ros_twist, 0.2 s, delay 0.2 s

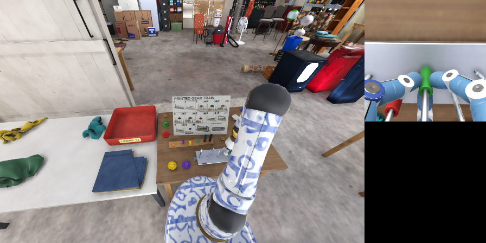R 374 -207 56, -3 -2 -100, 49 87 -4, 11, tips 0 -13 147, 12 7 146, -11 6 146. Base. Camera 19 142 779, 68 -8 -73, -11 -99 0

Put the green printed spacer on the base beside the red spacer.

twist: {linear: {x: 0.000, y: 0.000, z: 0.004}, angular: {x: 0.00, y: 0.00, z: 0.00}}
gripper: {position: 0.011}
thumb: {thumb_x: 0.000, thumb_y: -0.030, thumb_z: 0.010}
index: {index_x: 0.030, index_y: 0.015, index_z: 0.011}
middle: {middle_x: -0.031, middle_y: 0.015, middle_z: 0.011}
cmd_vel: {linear: {x: 0.000, y: 0.000}, angular: {z: 0.00}}
